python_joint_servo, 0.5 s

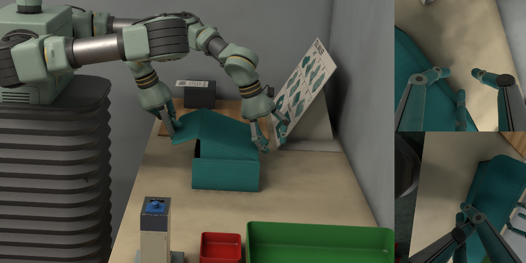R joints 104 11 -108 132 -140 90 -69, 392 18 103, 38 13 -91, 91 -23 35, 24, tips 0 33 131, 10 3 153, -15 8 155. L joints 92 7 -101 67 -129 83 39, 668 10 82, 38 0 -92, 92 -2 38, 48, tips 0 33 147, 28 -14 146, -29 -14 146. Torso joints 313. Base. Camera 515 -1665 707, -3 94 -34, 100 4 3
right.servo_j([1.815, 0.189, -1.878, 2.298, -2.452, 1.570, -1.198])
right.gripper.move(0.024)
right.move_thumb(0.000, 0.033, 0.131)
right.move_index(0.010, 0.003, 0.153)
right.move_middle(-0.015, 0.008, 0.155)
left.servo_j([1.602, 0.121, -1.758, 1.164, -2.244, 1.449, 0.689])
left.gripper.move(0.048)
left.move_thumb(0.000, 0.033, 0.147)
left.move_index(0.028, -0.014, 0.146)
left.move_middle(-0.029, -0.014, 0.146)
torso.move(0.313)
base.move(0.000, 0.000, 0.000)

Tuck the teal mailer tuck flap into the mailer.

right.servo_j([1.837, 0.279, -1.762, 2.082, -2.046, 1.485, -1.551])
right.gripper.move(0.041)
right.move_thumb(0.000, 0.034, 0.130)
right.move_index(0.022, 0.032, 0.156)
right.move_middle(-0.015, 0.008, 0.156)
left.servo_j([1.601, 0.124, -1.760, 1.181, -2.246, 1.453, 0.700])
left.gripper.move(0.057)
left.move_index(0.030, -0.024, 0.147)
left.move_middle(-0.029, -0.023, 0.147)
